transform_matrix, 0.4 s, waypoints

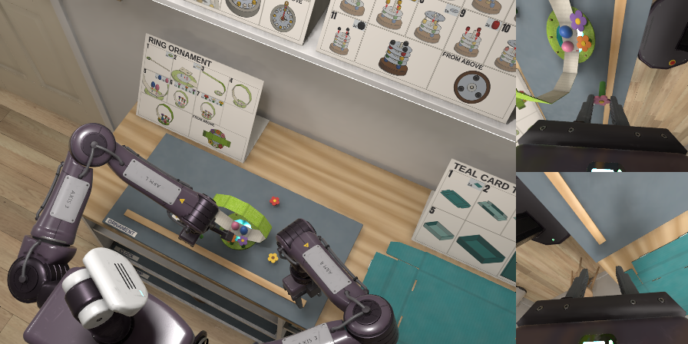R 396 -279 927, -13 -22 -97, 87 -50 0, 50. L 421 86 936, 13 25 -96, -99 4 -12, 29. Base. Camera -43 -370 2398, 43 23 -87, 46 -89 -1
right matrix: 0.485 0.866 -0.127 0.396 0.837 -0.501 -0.222 -0.279 -0.255 0.001 -0.967 0.927; gripper: 0.050
left matrix: -0.009 -0.992 0.128 0.421 -0.967 0.042 0.251 0.086 -0.254 -0.122 -0.959 0.936; gripper: 0.029
base: 0.000 0.000 0.000

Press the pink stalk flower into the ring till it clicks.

right matrix: 0.484 0.866 -0.127 0.396 0.836 -0.501 -0.223 -0.279 -0.256 0.002 -0.967 0.927
left matrix: -0.460 -0.834 0.305 0.450 -0.768 0.546 0.334 0.048 -0.445 -0.080 -0.892 0.927; gripper: 0.000
